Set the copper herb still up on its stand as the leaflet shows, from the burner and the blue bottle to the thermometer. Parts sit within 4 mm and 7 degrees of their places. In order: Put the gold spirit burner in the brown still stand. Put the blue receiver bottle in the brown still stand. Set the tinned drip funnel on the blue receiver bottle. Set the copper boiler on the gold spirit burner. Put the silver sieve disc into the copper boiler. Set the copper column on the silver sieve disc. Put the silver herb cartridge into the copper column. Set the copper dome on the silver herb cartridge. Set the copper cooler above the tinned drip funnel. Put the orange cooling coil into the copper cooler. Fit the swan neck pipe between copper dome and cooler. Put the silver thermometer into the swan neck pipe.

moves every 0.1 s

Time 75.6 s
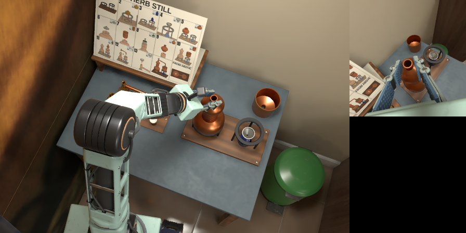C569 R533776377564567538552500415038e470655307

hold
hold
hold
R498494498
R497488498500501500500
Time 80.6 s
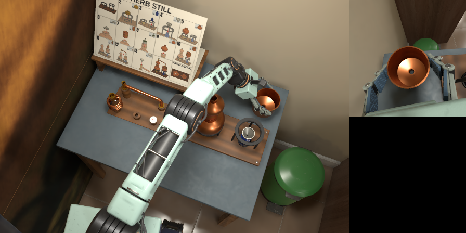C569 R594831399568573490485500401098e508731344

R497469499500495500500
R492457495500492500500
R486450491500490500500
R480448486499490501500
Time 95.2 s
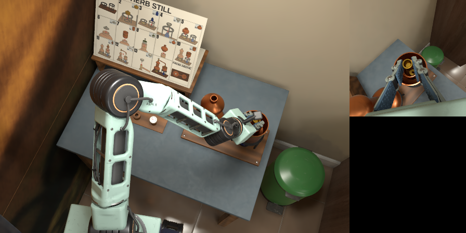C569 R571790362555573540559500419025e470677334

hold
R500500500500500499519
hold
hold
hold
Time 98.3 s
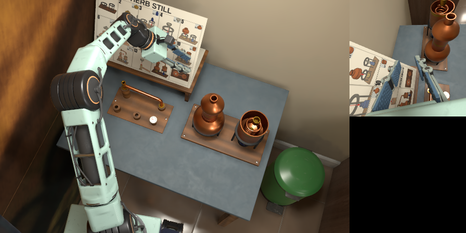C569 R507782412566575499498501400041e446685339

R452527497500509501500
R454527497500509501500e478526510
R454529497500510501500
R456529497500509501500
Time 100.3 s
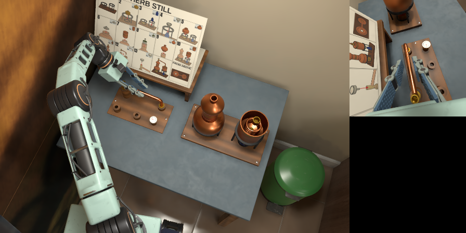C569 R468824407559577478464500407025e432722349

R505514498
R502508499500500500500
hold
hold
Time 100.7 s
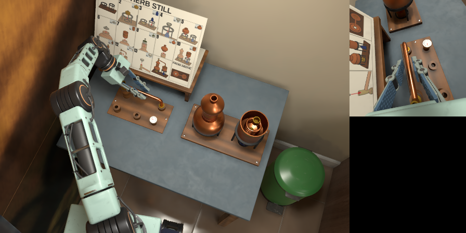C569 R469828406559578477464500407025e433724350

R500500500500500500476
R500500500
hold
hold
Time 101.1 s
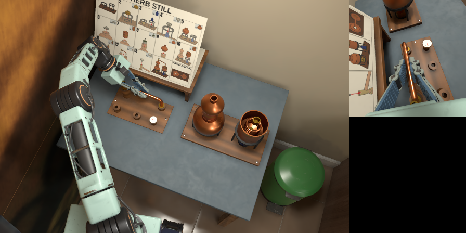C569 R469828406559578477464500407012e433724350

hold
hold
R500493500
R500485500
R504476501
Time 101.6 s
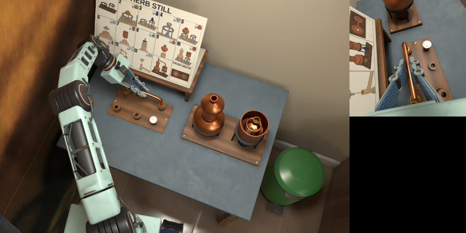C569 R469825407559578478464500407012e433721350

R511469500
R522462502
R532459502
R538462502
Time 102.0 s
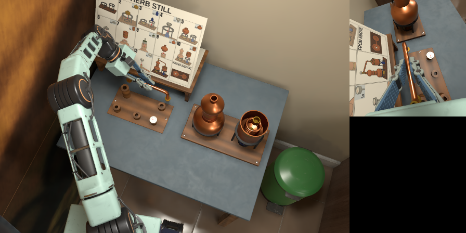C569 R478809407559578478464500407012e437709348

R541464503e516479497
R541465503
R542467503
R544467500
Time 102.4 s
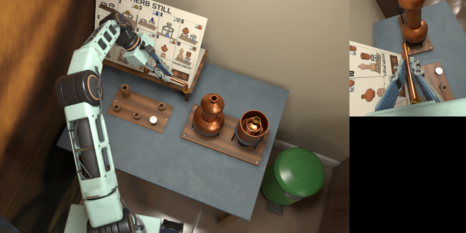C569 R496794409559578477464500407012e445700347

R543468497
R542468493
R543468489
R542470484
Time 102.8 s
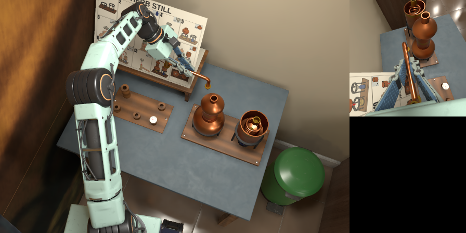C569 R515780406559578477464500407012e454690343

R540471480
R539472474
R536475470
R534477465
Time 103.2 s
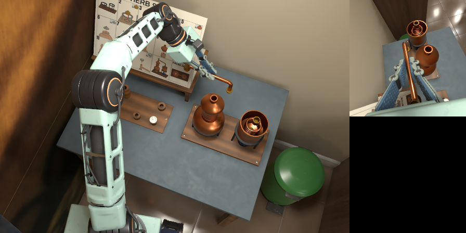C569 R532768395559578478465500407012e460679336

R533479462500501499500
R532482460e506476478
R531487461e507479480
R527497465500500500500e508486485
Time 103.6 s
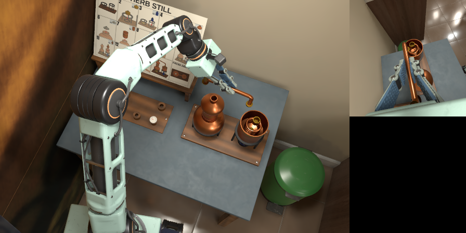C569 R547760378560577478464501407012e464668326

R522507473e507494492
R513513484e504500499
R505513494e502503504
R500508499e500503504
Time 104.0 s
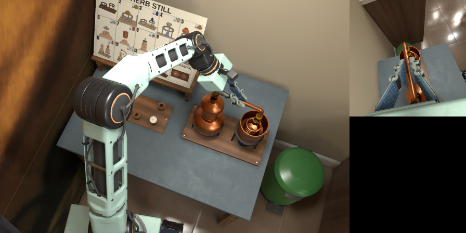C569 R553765370559577478464501407012e466667325

Re500501502
hold
hold
R500503501
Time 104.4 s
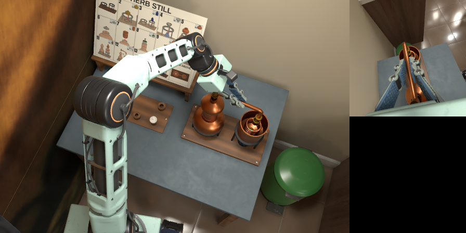C569 R553766370559577478464501407012e466667325

R500506501
R500508500
R499508500
R499507500
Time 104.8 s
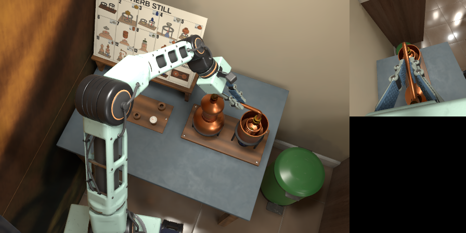C569 R553769370560577478464501407012e466668326

R500507500
R500507500
R500506500
R500504500
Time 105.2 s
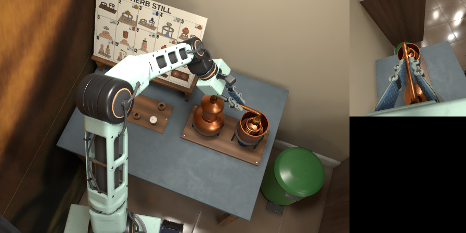C569 R553772370560577478464501407012e466670328

R500501500
hold
hold
R500500500500500500519
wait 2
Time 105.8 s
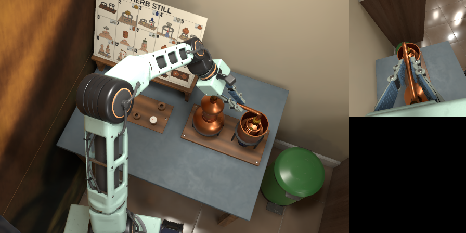C569 R553772370560577478464501407017e466670328

hold
hold
hold
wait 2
R498495501
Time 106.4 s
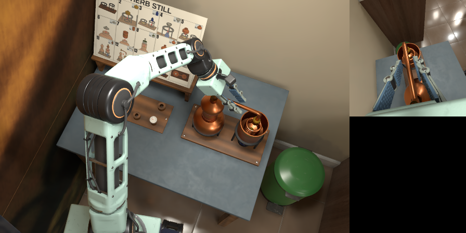C569 R553772370560577478464501407031e466670328

R495488501
R487480498500497500500
R478476493500495499503
R467481485500494498500
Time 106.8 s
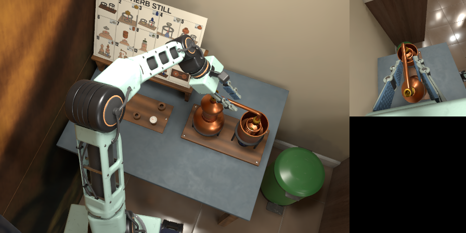C569 R546763368562577481469502405034e463664321

R459490479500493498505
R457501477499493498500
R456511480499493499503
R457520488499493499500
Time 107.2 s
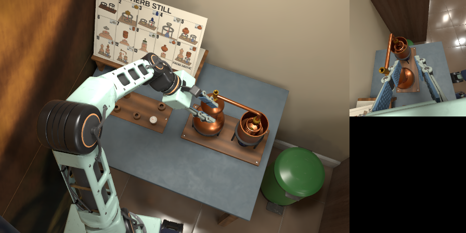C569 R529764360565575488479502402039e454655308

R457526495499493498503
R459530502499493498500e474510508
R461533507499492499503e472514513
R463534510499492499500
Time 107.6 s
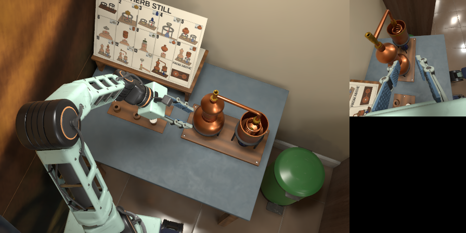C569 R511777360568573495491502400045e443659310

R465534512500493499503
R466535514500493499500
R466536516500492499503
R467536517500492499500
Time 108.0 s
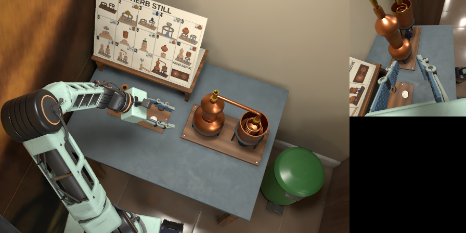C569 R494794367571571504504502400051e430669318

R468537517500492499503
R470537517500492499500
R471539518500491499500
R473540517500491499500
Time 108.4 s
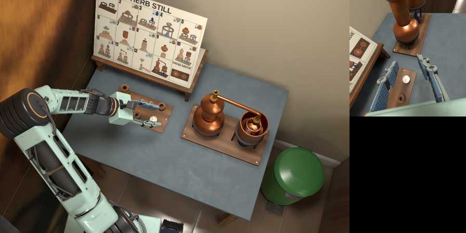C569 R481811375571569512516501401054e418684325

R476541516500492498500
R482540515500493499500
R489537512500493499503
R497527508501495500500
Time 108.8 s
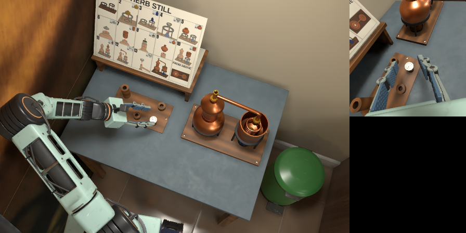C569 R474828380572567519526500403057e409701330

R501517504501497500500
R502506502500498500500
hold
hold
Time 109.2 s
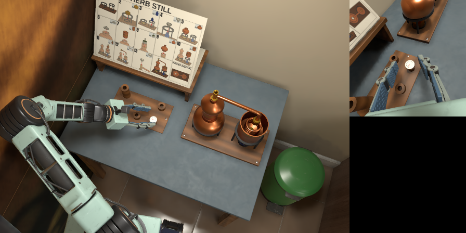C569 R474831381571567521528500404057e407706330

hold
R502504500500500501495
R504509500500500501489
R505514501
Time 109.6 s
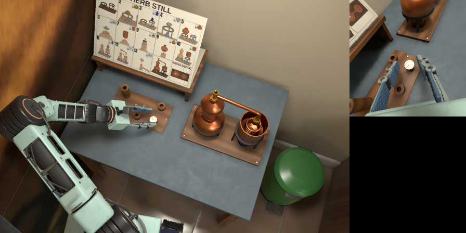C569 R475834381571568521528500404047e408707331

R505516501500500500491
R505514501
R505510501
R503505501
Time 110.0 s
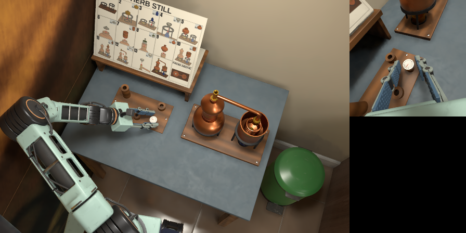C569 R477839382571567520528500404041e407713333

hold
hold
R500500500500500500460
hold
hold
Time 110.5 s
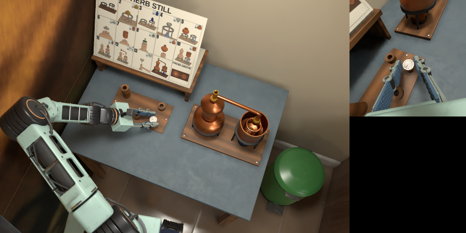C569 R478839382571567521528500404030e407714333

hold
hold
hold
R500493500
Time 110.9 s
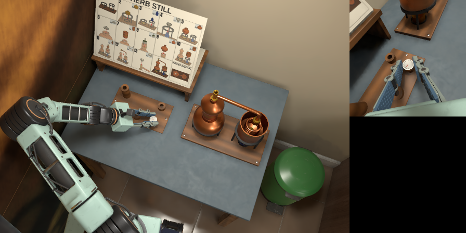C569 R478839382571567520528500404029e407714333

R500486500
R502477500e500481493
R506469501e503474492
R512460502e511465493
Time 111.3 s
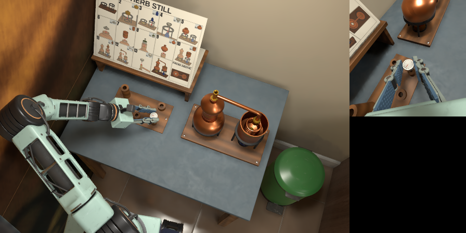C569 R479827382571568521528500404029e408705331

R518453502e518459493
R521451503
R522450503
R523452503
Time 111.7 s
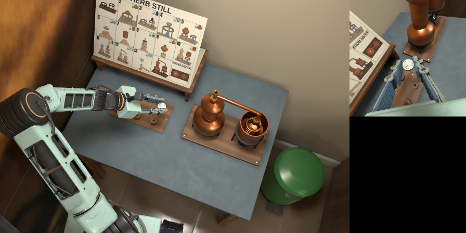C569 R488806383570568521528500404029e417687326

R523452504
R524450504
R524451503
R525451503500500500500
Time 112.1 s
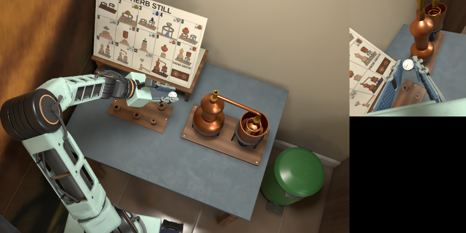C569 R499784385571568521528500404029e430670319

R525452503
R526453502
R527453501
R529453499
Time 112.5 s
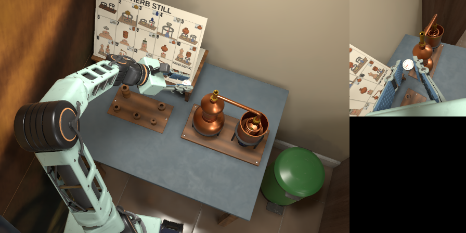C569 R511763386570568521528500404029e443658309

R531457496
R534464491
R536474487
R535488484
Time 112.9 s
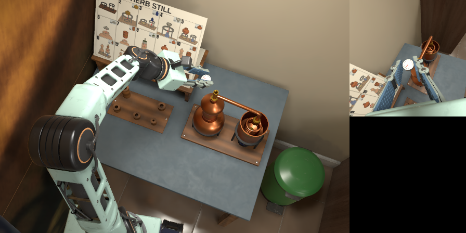C569 R526749381570568521528500404029e453651299

R530501483
R519509488
R508512495
R502508499
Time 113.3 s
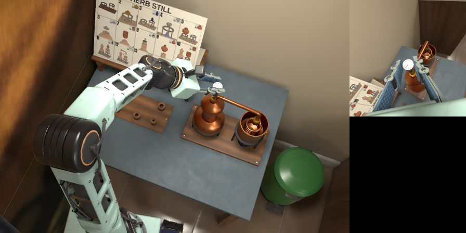C569 R533752377571567521528500404029e455651299

R500503500
hold
hold
R499503500e496502503
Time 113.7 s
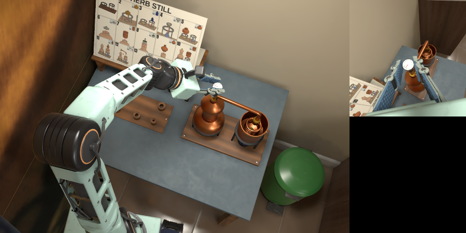C569 R533753377571567521528500404029e455651299

R499506500e494503505
R499507501
R500507500
R500507500
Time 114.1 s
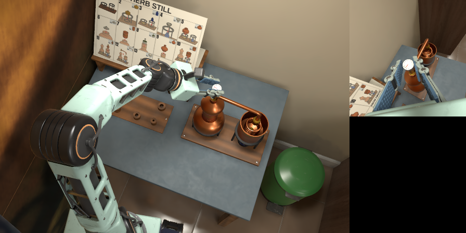C569 R533756377571567521528500404029e453653302

R500507500
R500507500
R500507500
R500506500
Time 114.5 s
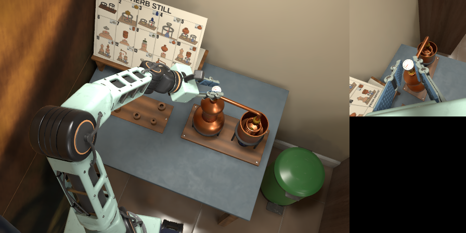C569 R533759377571567521528500404029e452654304

R500505500
R500503500
hold
hold
R500500500500500500519
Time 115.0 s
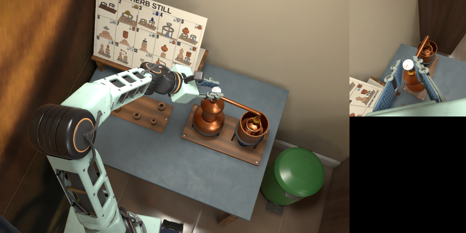C569 R533760377571567521528500404029e452654305

hold
hold
hold
hold
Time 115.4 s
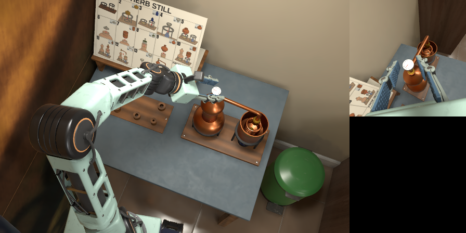C569 R533760377571567521528500404048e452654305

hold
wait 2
R498496500500500500504
R495490499500500500514
R492482498
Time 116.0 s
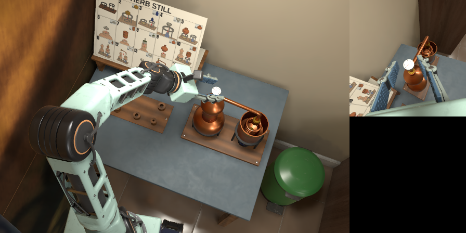C569 R532758377571567521528500404058e452653303

R489476497500500500525
R489475496
R490477496499500500538
R489478498
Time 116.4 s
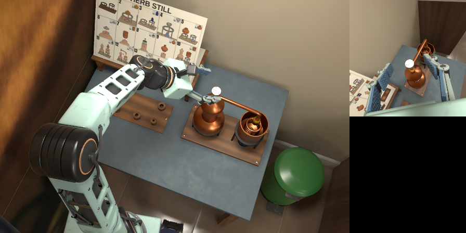C569 R527747375571568521528500404093e455649293

R489479498500500500535
R489479497
R490480496500501500526
R492484497
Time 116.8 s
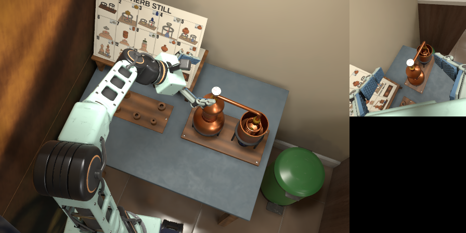C569 R523738374571568521528500404136e458647285

R494489499
R497494500
hold
hold
